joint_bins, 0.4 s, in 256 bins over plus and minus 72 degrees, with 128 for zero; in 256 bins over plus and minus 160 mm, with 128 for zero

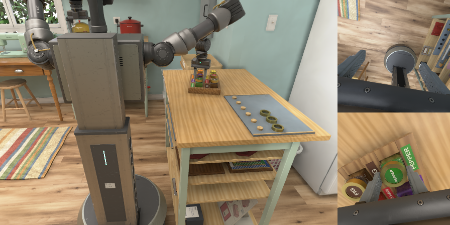R joints -20 121 3 123 -58 14 158, 362 -503 927, 0 0 -100, 40 92 0, 50. L joints 145 16 -133 83 -77 54 142, 535 236 1181, 0 0 -100, 0 -100 0, 110. Torso joints 662. Base. Camera -893 -234 1390, 87 -5 -49, -6 -100 1

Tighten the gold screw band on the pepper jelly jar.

128 128 128 129 128 127 129 148 128 128 128 128 128 128 128 255 128 128 128 128
